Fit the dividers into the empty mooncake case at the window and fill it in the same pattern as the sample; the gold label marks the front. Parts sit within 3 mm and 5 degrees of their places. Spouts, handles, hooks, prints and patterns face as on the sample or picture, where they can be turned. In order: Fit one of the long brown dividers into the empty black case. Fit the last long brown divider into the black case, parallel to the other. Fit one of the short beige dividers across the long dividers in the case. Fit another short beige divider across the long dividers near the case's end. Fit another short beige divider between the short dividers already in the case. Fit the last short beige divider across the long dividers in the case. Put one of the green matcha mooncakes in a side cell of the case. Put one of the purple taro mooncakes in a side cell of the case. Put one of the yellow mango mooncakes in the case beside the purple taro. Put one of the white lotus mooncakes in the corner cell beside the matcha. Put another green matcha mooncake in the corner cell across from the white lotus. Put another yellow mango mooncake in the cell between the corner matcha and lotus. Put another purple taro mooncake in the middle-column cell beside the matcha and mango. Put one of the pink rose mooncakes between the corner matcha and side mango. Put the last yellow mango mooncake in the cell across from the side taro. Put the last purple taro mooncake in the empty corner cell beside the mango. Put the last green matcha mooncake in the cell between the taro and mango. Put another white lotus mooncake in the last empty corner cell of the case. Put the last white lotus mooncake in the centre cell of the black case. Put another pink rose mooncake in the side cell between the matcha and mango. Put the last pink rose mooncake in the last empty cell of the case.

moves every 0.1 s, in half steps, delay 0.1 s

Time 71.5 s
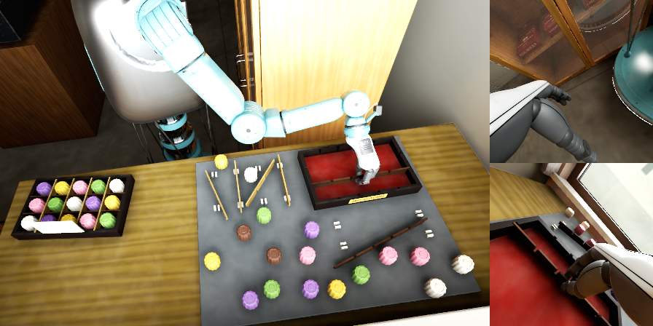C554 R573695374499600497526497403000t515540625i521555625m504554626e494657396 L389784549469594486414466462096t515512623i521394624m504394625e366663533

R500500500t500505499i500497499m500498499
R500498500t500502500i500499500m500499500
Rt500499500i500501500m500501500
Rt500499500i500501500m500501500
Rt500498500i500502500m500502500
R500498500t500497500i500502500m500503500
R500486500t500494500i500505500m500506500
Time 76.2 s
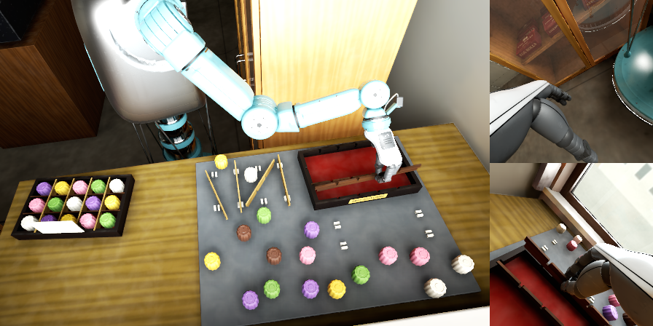C554 R581681372502600494522494403000t516540624i521556626m504555626e502650397 L389784549469594486414466462096t515512623i521394624m504394625e366663533

R493510592502512501500t500506498i500495498
R494516571500510500500
R495518546500506500500
R497512523
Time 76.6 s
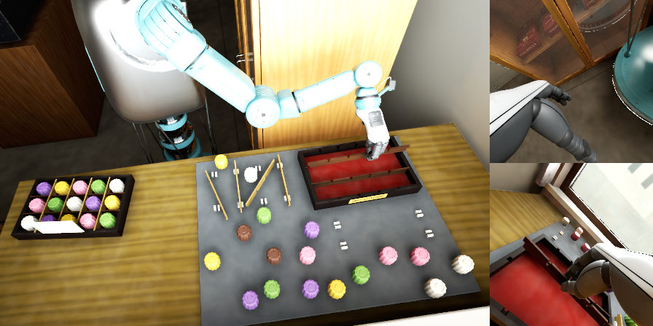C554 R579684388501600494516494401000t515540624i522555625m504555625e503652406 L389785549469594486414466462096t515512623i521394624m504394625e366663533

hold
hold
hold
R500516500500496510500
R502530501500492517500
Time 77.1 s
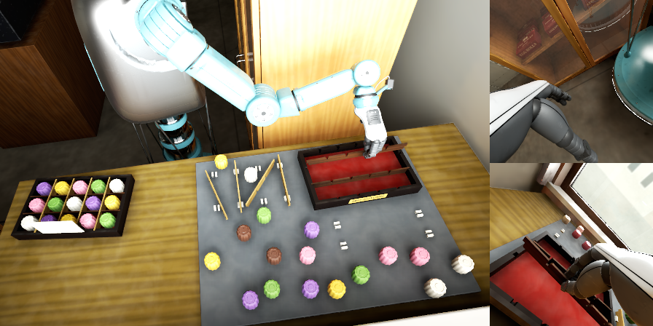C554 R579685389500600495516495401000t515540624i522555625m504555625e504652407 L389784549469594486414466462096t515512623i521394624m504394625e366663533

R500530503499492514500
R499522502500496507500
R499512502
R500504500
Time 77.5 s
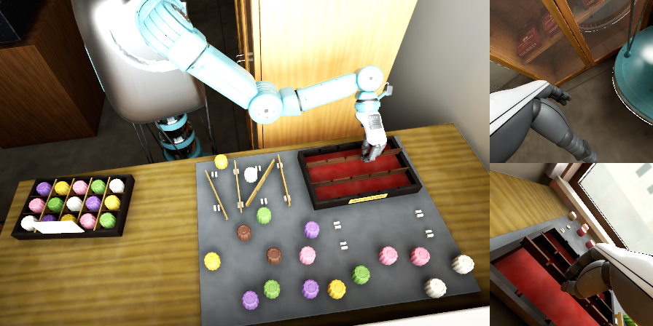C554 R579690389491599494520496402000t515540624i522555625m504555625e505650408 L389784549469594486414466462096t515512623i521394624m504394625e366663533

hold
hold
R500506500
R501512498502502501500
R503510500
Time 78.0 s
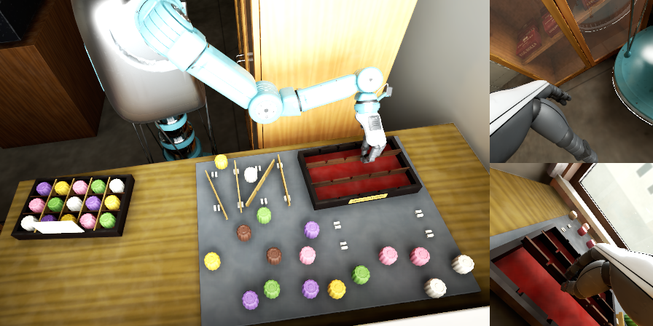C554 R579692389491599494520496402000t515540624i522555625m504555625e505650408 L389784549469594486414466462096t515512623i521394624m504394625e366663533

R504504501500500500500
R502508501500500497500
R500512500501500496500i499497499m500496498
R500514500
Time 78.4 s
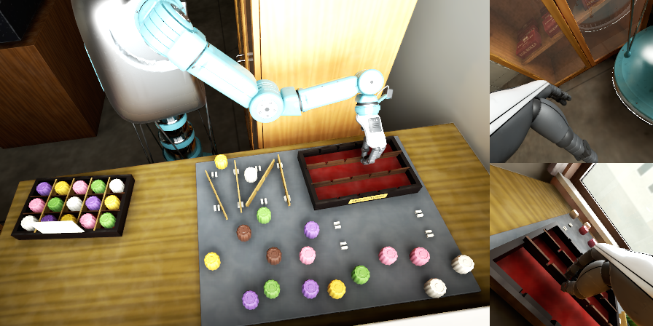C554 R579693389492600495519496402000t515540624i522555625m504555626e505650408 L389784549469594486414466462096t515512623i521394624m504394625e366663533

R500512500
hold
R498502499
hold
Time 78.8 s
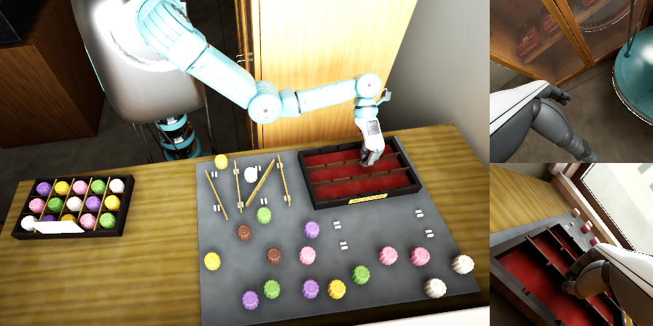C554 R579695389493600495520497402000t515540624i521555625m504554625e505651408 L389784549469594486414466462096t515512623i521394624m504394625e366663533

hold
R500500500t500504499i500497499m500497499
Rt500501500i500499500m500499500
Rt500499500i500501500m500501500
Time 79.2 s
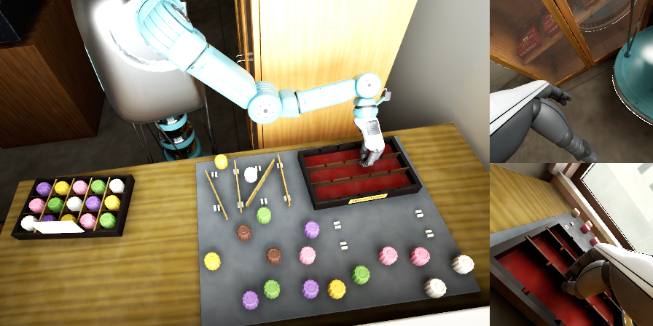C554 R579695389493600495519497402000t515539625i521555625m504554625e505651408 L389784549469594486414466462096t515512623i521394624m504394625e366663533

Rt500499500i500502500
R500500500t500498500i500502500m500502500
R500498500t500498500i500503500m500503500
R500488500t500494500i500505500m500506500
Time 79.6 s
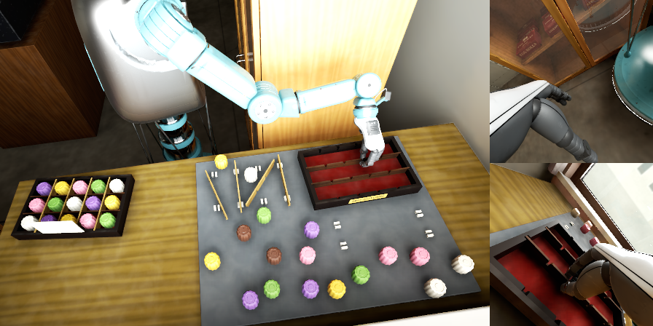C554 R579695389493600495519497402005t515537625i521558626m504557626e505651408 L389784549469594486414466462096t515512623i521394624m504394625e366663533

R500474500t500489500i500510500m500510500
R500456500t500485500i500514500m500514500
R498444499t500484500i500516500m500516500
R495438494i500510500
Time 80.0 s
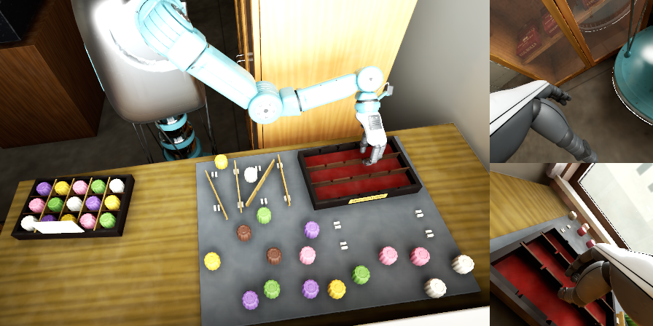C554 R579688389493600495519497402030t515525625i521570626m504569625e505651408 L389784549469594486414466462096t515512623i521394624m504394625e366663533

R490440490i500505500
R485460486
R482484484e490508477
R487496488e490506483
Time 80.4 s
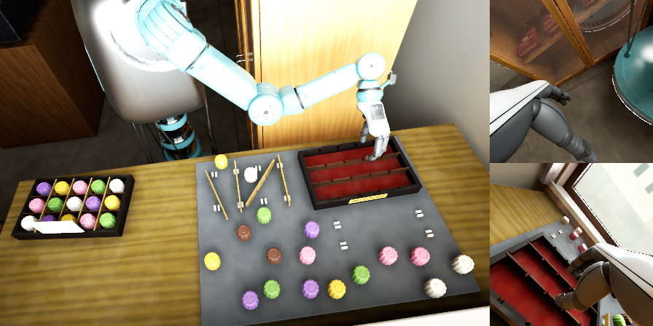C554 R576678386493600495520497402046t515517625i521577626m504578625e505650404 L389784549469594486414466462096t515512623i521394624m504394625e365663533

hold
R500500500
hold
B500501499
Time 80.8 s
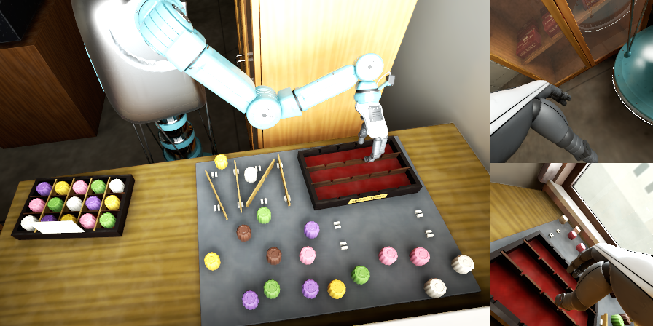C554 R576678385493600495519497402046t515517625i521577626m504578625e504651403 L389784549469594486414466462096t515512623i521394624m504394625e366663533

B498510492
B495524480
R496496505498500499500 B494535470
B494537469
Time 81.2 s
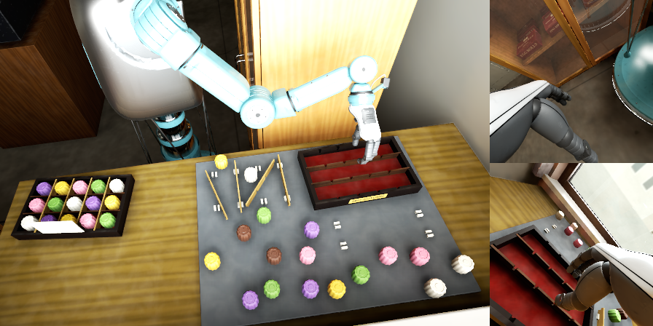C554 R566678384493600495514496401046t515517625i521577626m504578625e496651406 L389784558468594488412466467096t515512623i521394624m504394625e364663543

B495528476
B498512489
hold
hold
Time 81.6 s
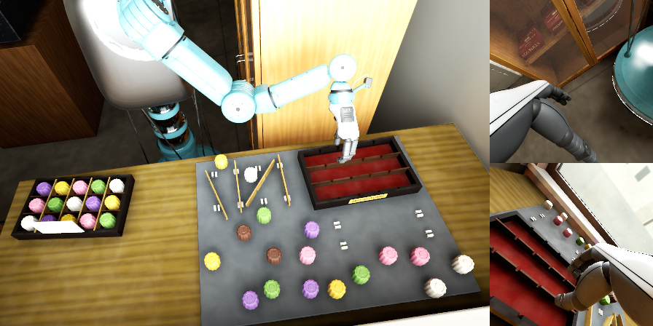C554 R558678384493600495510496401046t515517625i521577626m504578625e489651409 L389784565468594489411466471096t515512623i521394624m504394625e364663552

hold
hold
hold
hold
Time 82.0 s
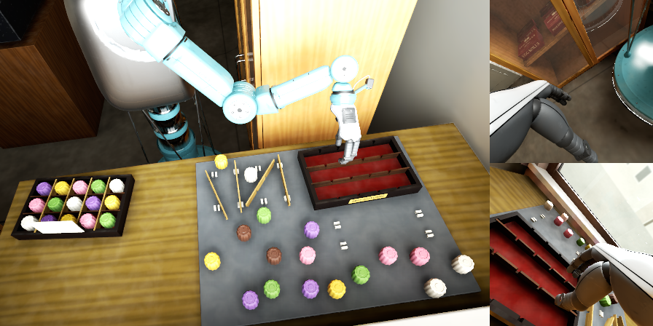C554 R559678384493600495510496401046t515517625i521577626m504578625e489651409 L389784565468594490411466471096t515512623i521394624m504394625e364663551

hold
hold
R500504500e500508513 L500504500
R500514500e502522534 L498512499e501508521
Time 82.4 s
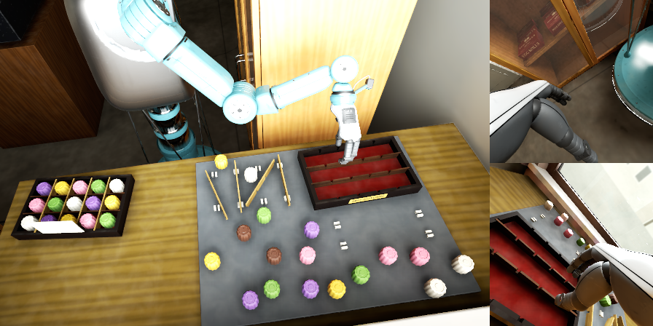C554 R558678384493600495510496401046t515517625i521577626m504578625e489651410 L389785565468594490411466471096t515512623i521394624m504394625e364664552

R502520501e505530546 L500518500e503512530
R500514503e505524549 L500514503e503510522
R500504500e504510538 Le502504511
hold
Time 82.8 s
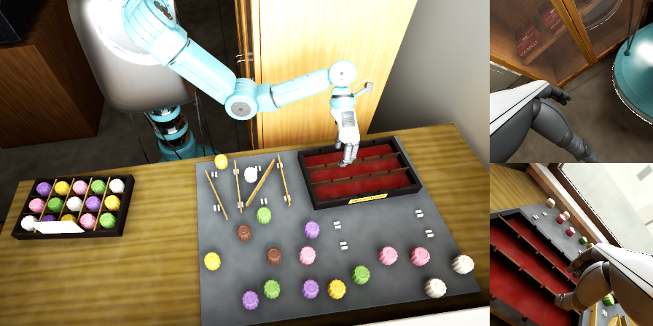C554 R559681384493600496510496401046t515517625i521577626m504578625e490656419 L389787565467594490411466471096t515512623i521394624m504394625e364665556

R498500499
hold
hold
R496500499500494500500t500508500i500494500m500494500
R488500499500488500500i500488500m500488500
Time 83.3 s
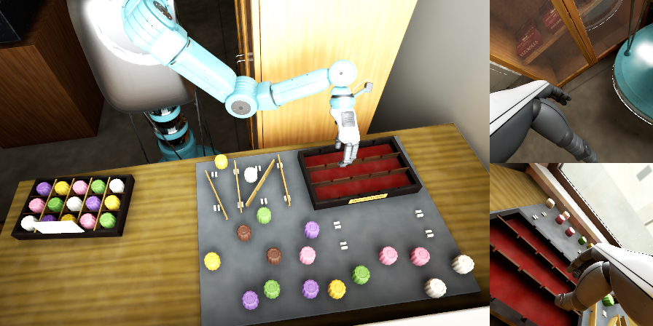C554 R558681384493600495510496401046t515517625i521577626m504578625e489656419 L389787565468594490411466471096t515512623i521394624m504394625e364665556

R480500497500480500500t500507500m500488500
R474502495500474497500t500506500m500494500
R468502493500468497500t500503499m500499499
R463502492501464498500t501507498i500496499m500498499
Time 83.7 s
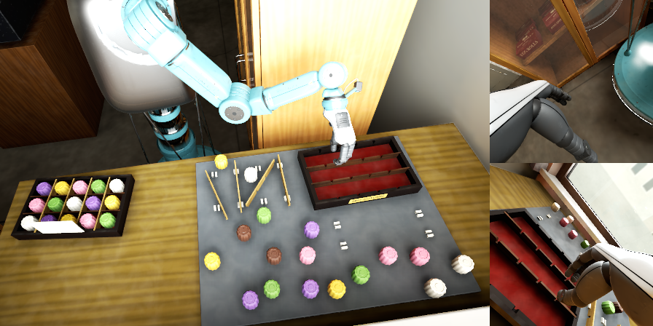C554 R555681384494600494523496403026t515525625i521566626m504566626e484661417 L389787565468594490411466471096t515512623i521394624m504394625e364665556

R463502492501462498500t500501500i500499500m500499500
R463502492500462500500t500504499i500497499m500498500
R463502492500464500500
R463504492501464498500t500499500i500501500m501500500
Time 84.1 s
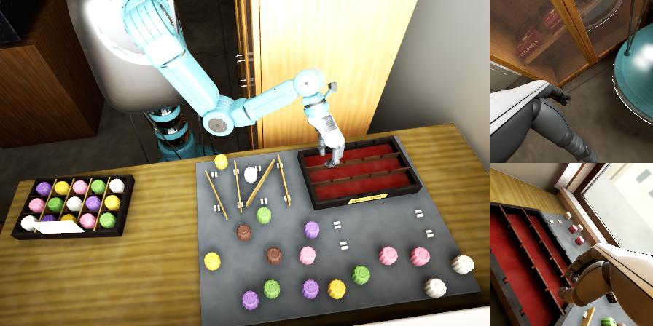C554 R546681382497600493552495415018t515530624i521563625m504564625e468669411 L389787565468594490411466471096t515512623i521394624m504394625e364665556

R463504492501462498500t500498501m500501500
R463504492501462498500
R463506492501464498500
R463506492501464498500
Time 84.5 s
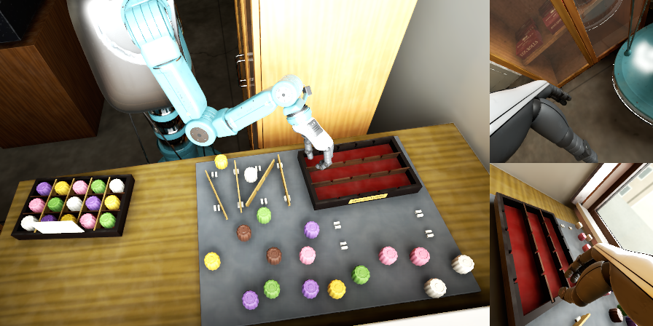C554 R539682380500600493571495430021t515529624i521564625m504565625e459671406 L389787565468594490411466471096t515512623i521394624m504394625e364665556

R463506492503462500500
R463506492503462500500
R466508492503464500500
R466510492501464498500
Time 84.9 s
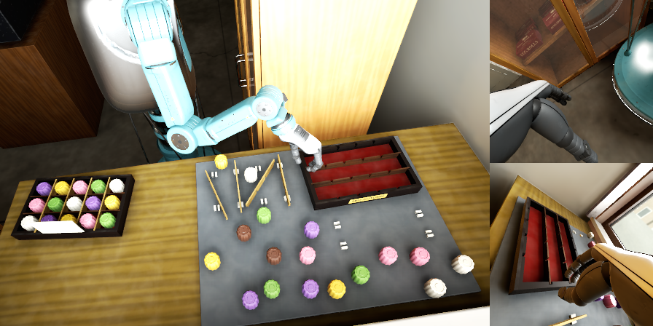C554 R531683379503600495588495452021t515529624i521564625m504565625e446672401 L389787565468594490411466471096t515512623i521394624m504394625e364665556

R465512493501462498500
R465514493503462500500
R468516493503462500500
R470520493503464500500
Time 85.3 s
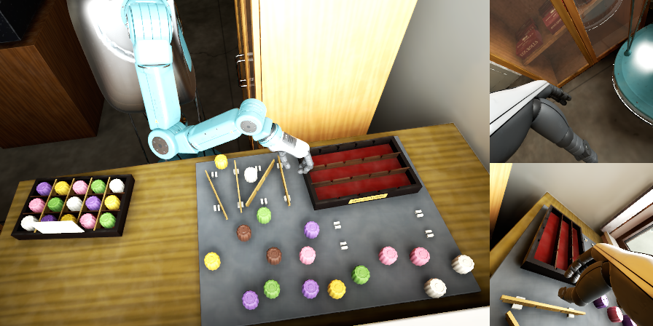C554 R523686377505600498598495482021t515529624i521564625m504565625e432669393 L389787565468594490411466471096t515512623i521394624m504394625e364665556

R475522493502466501500
R481522496502470501500
R487520498501476498500
R493516500501482498500
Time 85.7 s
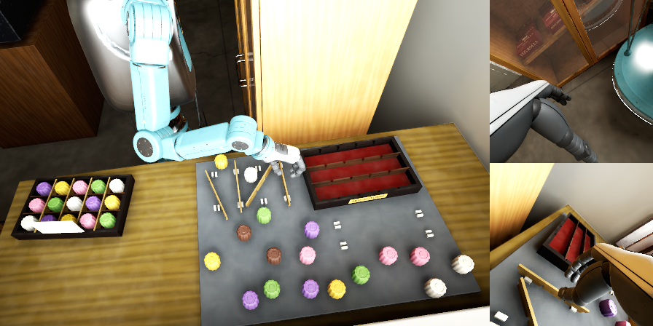C554 R518690376505600500600495506021t515529624i521564625m504565625e426666389 L389787565468594490411466471096t515512623i521394624m504394625e364665556

R498508499
hold
R500500500
hold
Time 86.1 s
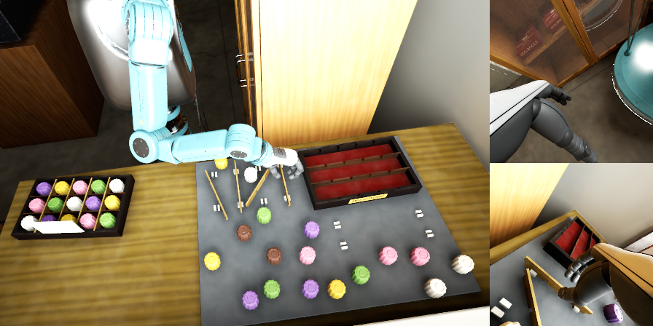C554 R518692376506600500599494512021t515529624i521564625m504565625e426666388 L389787565468594490411466471096t515512623i521394624m504394625e364665556

R500504500t500503500i500498500m500498500
R500518500t500505500i500496500m500496500
R500530500500500503500t500505500m500496500
R500528500t500505500i500496500m500495500
R500518500500500500500t500504500i500496500m500495500
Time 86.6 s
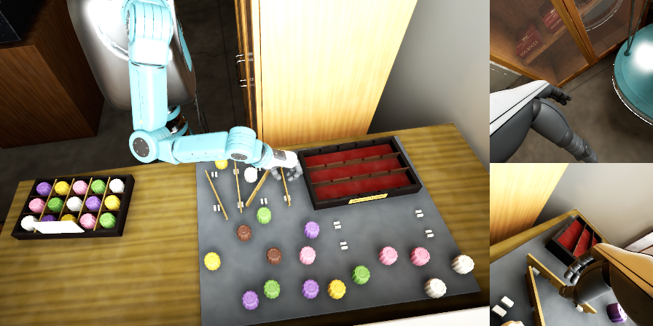C554 R518696376505600501599495512012t515533624i521561625m504561625e425666389 L389787565468594490411466471096t515512623i521394624m504394625e364665556

R500510500t500504500i500496500m500495500
Rt500504500i500496500m500495500
Rt500505500i500496500m500495500
Rt500505500i500495500m500495500
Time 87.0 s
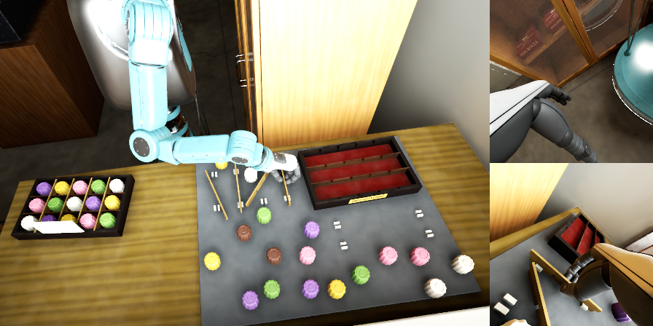C554 R518698376505600501599495512003t515538625i521556625m504555625e425666390 L389787565468594490411466471096t515512623i521394624m504394625e364665556

Rt500500499i500495500m501500500
Rt500505498i500498499m501499499
R500492500t500507497m500498498
R500478500t500508498i500498499m500497499
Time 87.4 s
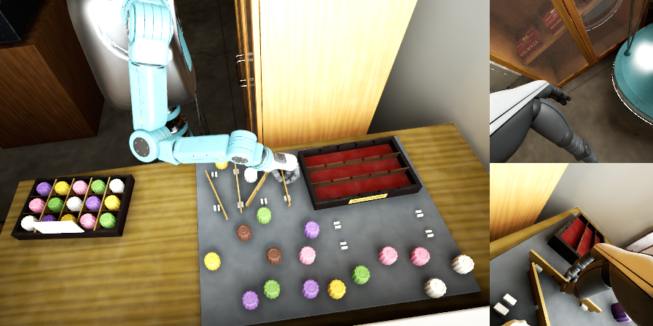C554 R518698376505600501599495512001t515538625i521554626m504554626e425666390 L389787565468594490411466471096t515512623i521394624m504394625e364665556

R502456501i500497499
R509440502
R545444504500498500500
R584460508
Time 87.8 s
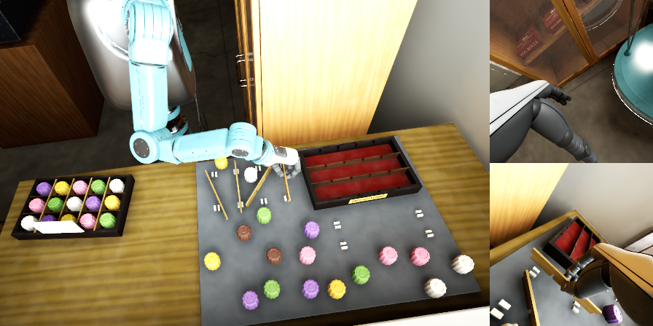C554 R520688376505600500599495512000t515539625i521554626m504554626e430664385 L389787565468594490411466471096t515512623i521394624m504394625e364665556

R607478508
R611490509500498500500
R612496512
R612500512
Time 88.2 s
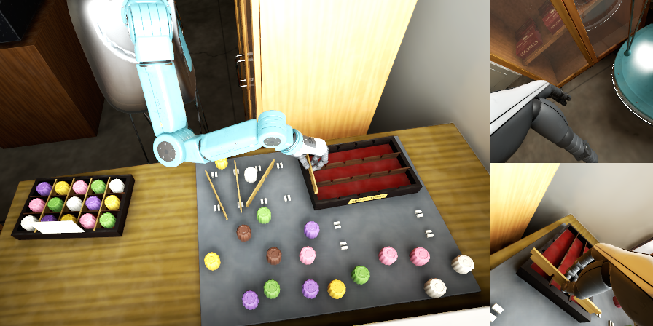C554 R542684378504600501599496513000t515539625i521554626m504554626e453660381 L389787565467594490411466471096t515512623i521394624m504394625e364665556

R613502510e601476516
R611502509500498497500
R603504510
R591510509
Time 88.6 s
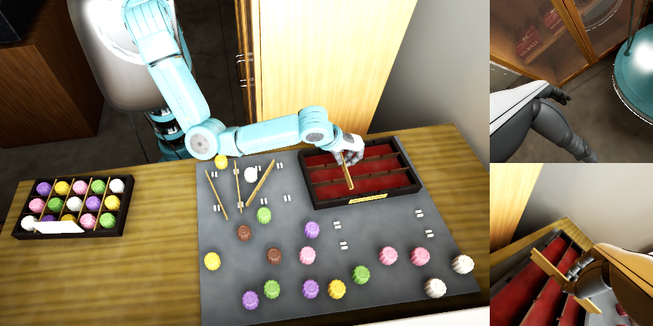C554 R565684380504600501599496514000t515539625i521554626m504554626e474654385 L389787565467594490411466471096t515512623i521394624m504394625e364665556

R570516508500498500500t501506498i499496498
R547518508
R524514505
R508506503500500497500
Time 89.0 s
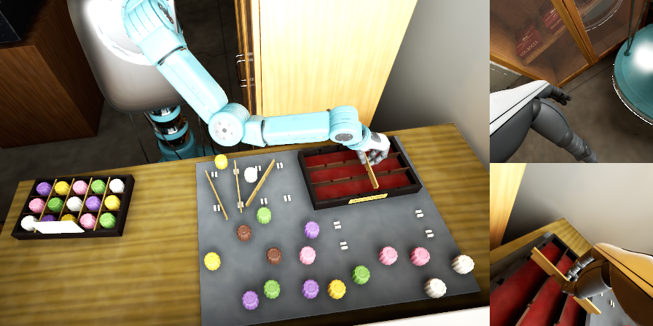C554 R578686381504600501599496515000t516539625i521554625m504554626e483649388 L389787565467594490411466471096t515512623i521394624m504394625e364665556

hold
hold
R498506499494494495500
R497510500490488490500
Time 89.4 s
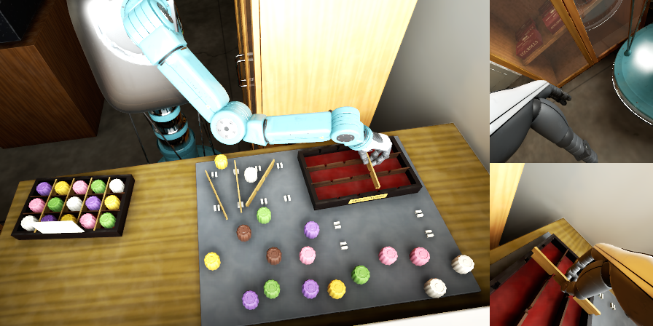C554 R579687382505600500599495515000t516539624i521554625m504554626e483649389 L389787565468594490411466471096t515512623i521394624m504394625e364665556

R497514500490490493500
R498516499492496497500
R500518500
R500516500
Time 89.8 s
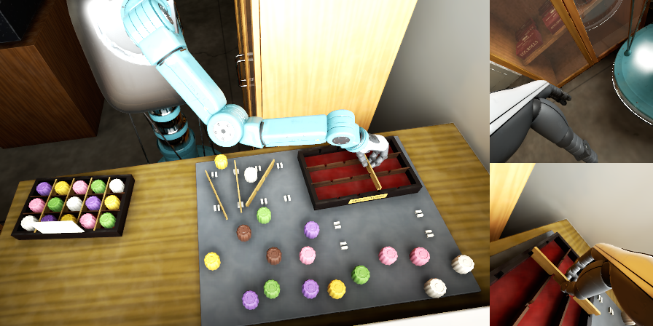C554 R579690381510599494597492521000t516539624i521554625m504554626e481651389 L389787565468594490411466471096t515512623i521394624m504394625e364665556

R499510502
R499506504
R500508503504500501500
R500514500507500500500
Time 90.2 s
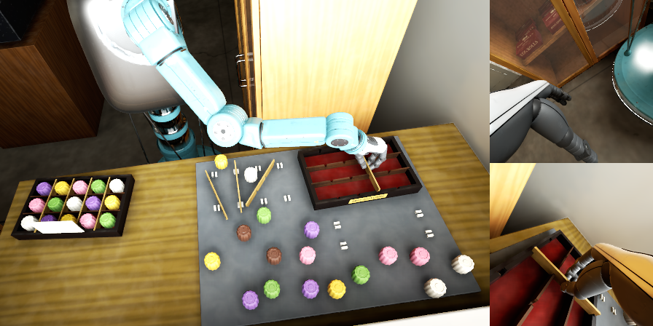C554 R578692382510599494597492521000t516539624i521554625m504554626e481652389 L389787565468594490411466471096t515512623i521394624m504394625e364665556

R500514500
R500512500
R500508500
hold
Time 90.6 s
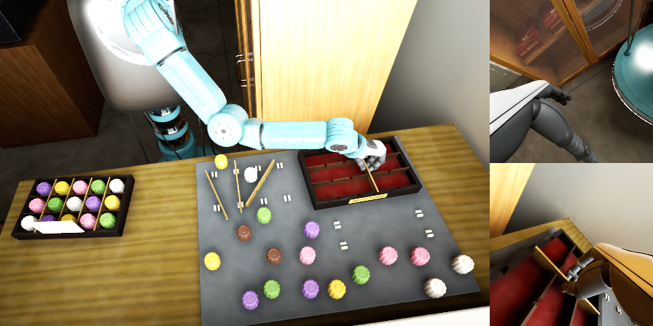C554 R579695382510600497597491521000t516539624i521554625m504554626e481652390 L389787565468594490411466471096t515512623i521394624m504394625e364665556

hold
R500500500t501503499i500498499m500499499
R500498500t500499500i500499500m500499500
Ri500501500m500501500
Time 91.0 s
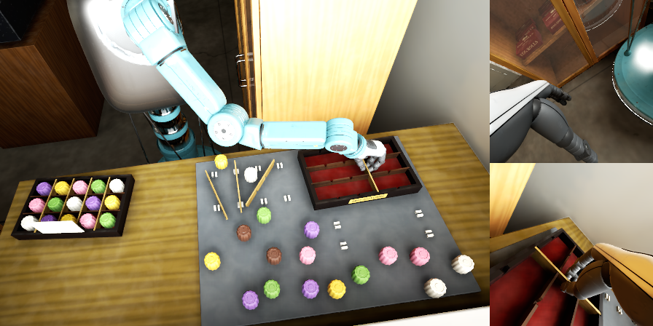C554 R579695382509600497597491521001t516538625i521555625m504554626e481652390 L389787565468594490411466471096t515512623i521394624m504394625e364665556

Rt500499500i500502500m500502500
Rt500498500i500503500m500503500
R500498500t500497500i500503500m500503500
R500484500t500492500i500508500m500509500
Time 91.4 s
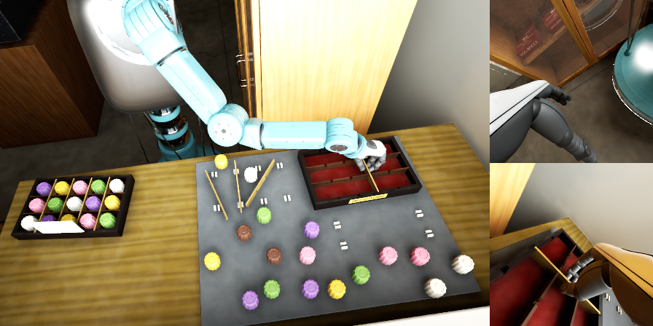C554 R579695382510600497597491521006t515536625i521558625m504557626e481652390 L389787565468594490411466471096t515512623i521394624m504394625e364665556

R496468499
R474458495502498501500
R447458490502496501500
R420468487502496501500
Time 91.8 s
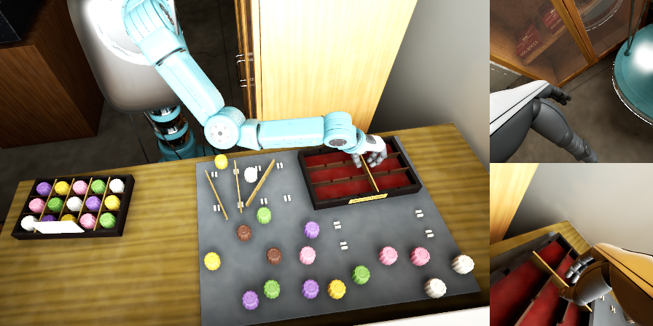C554 R573687381509600498597491522020t515529625i521564625m504565626e476652385 L389787565468594490411466471096t515512623i521394624m504394625e364665556

R402484486502496501500e416528469
R394494485500494503500e408528476
R391498485500494503500
R389500484502494501500
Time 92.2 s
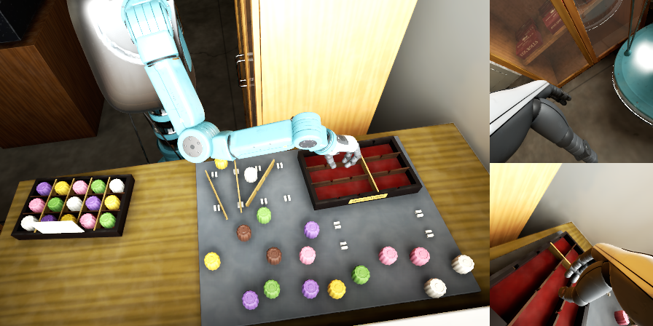C554 R551684378509600498596492526020t515529625i521565625m504565626e457658379 L389787565468594490411466471096t515512623i521394624m504394625e364665556

R390502482503494502500
R390502482502494504500
R392502483500494503500
R390502482500494503500
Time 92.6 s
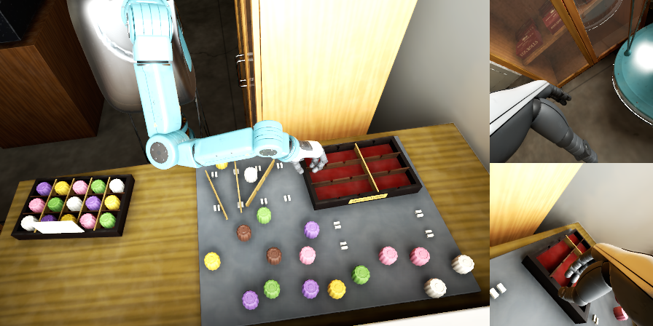C554 R531684375508600499595492529020t515529625i521565625m504565626e441660378 L389787565468594490411466471096t515512623i521394624m504394625e364665556

R389502484503494502500e408502518
R389502484503496502500e411498525
R392502483500496503500e412492526
R392502483500494503500e414486528
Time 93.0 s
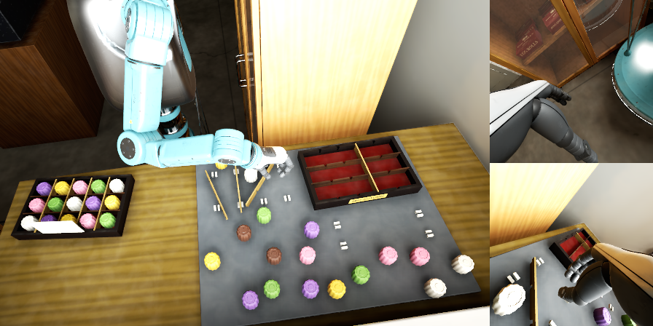C554 R507684371507600501594493533020t515529625i521565625m504565626e421660382 L389787565468594490411466471096t515512623i521394624m504394625e364665556

R390504482500494503500e417484530
R390504482502494501500
R394506485502494501500
R402516486502496504500
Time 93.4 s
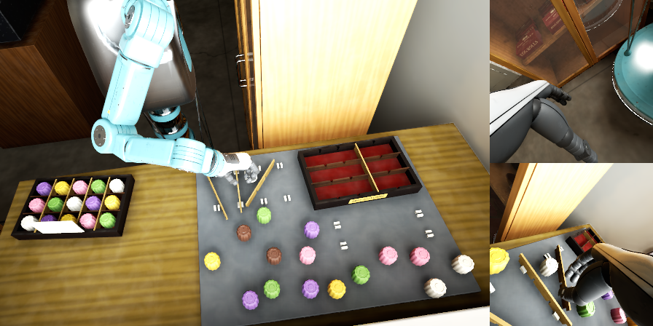C554 R481685367506600501592494538020t515529625i521565625m504565626e399655391 L389787565468594490411466471096t515512623i521394624m504394625e364665556

R417526487502496504500
R442532491502496501500
R468532496
R487522498
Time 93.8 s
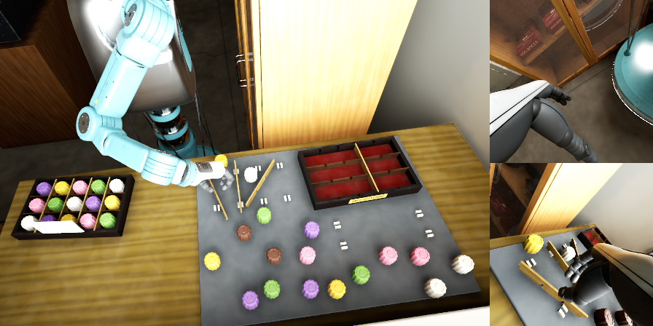C554 R468690366506600502592494540020t515529625i521565625m504565626e392653396 L389787565468594490411466471096t515512623i521394624m504394625e364665556

hold
hold
hold
R500516500t500506500i500495500m500494500
R500530500
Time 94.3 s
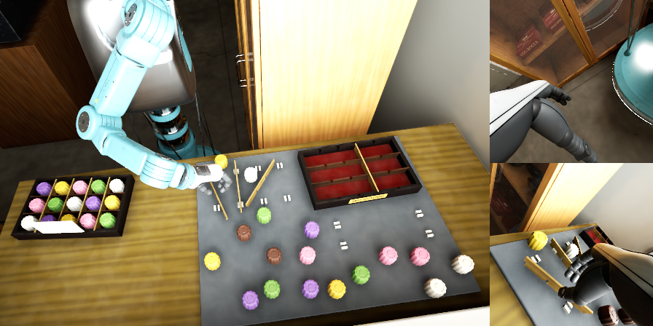C554 R467692365505600502592494540020t515529625i521565625m504565626e391653397 L389787565468594490411466471096t515512623i521394624m504394625e364665556

R500530500t500506500i500495500m500494500
R500520500t500505500i500495500m500494499
Rt500505500i500495500m500494500
R502502501t500505500i500495500m500494500
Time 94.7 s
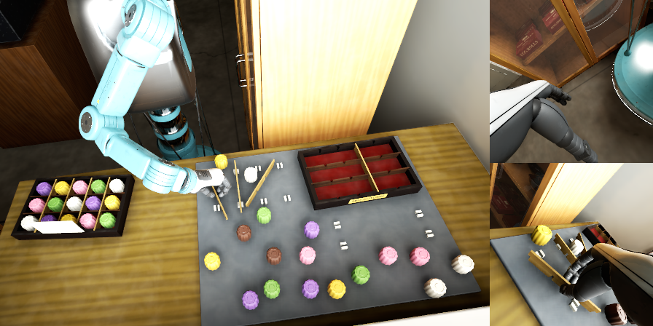C554 R467698365505600502592494540005t516537625i521558626m504556625e392655399 L389787565468594490411466471096t515512623i521394624m504394625e364665556

Rt500505500i500494500m500495500
Rt500503499i500497500m500498499
Rt500507497i500498498m500498498
R498500499t500508497i500498498
